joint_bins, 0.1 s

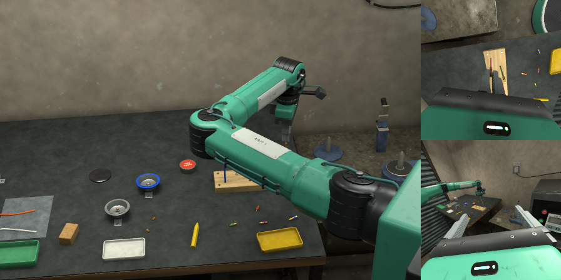R joints 29 22 -1 134 -92 73 -16, 467 -105 393, 29 96 -7, 96 -28 4, 110. L joints 77 79 -79 83 -92 87 -69, 536 636 147, 0 0 -100, -95 -30 0, 7. Torso joints 654. Camera -932 -113 1280, 68 47 -57, 54 -84 -4

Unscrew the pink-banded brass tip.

128 128 128 128 128 128 128 255 126 129 130 129 127 127 174 0 128
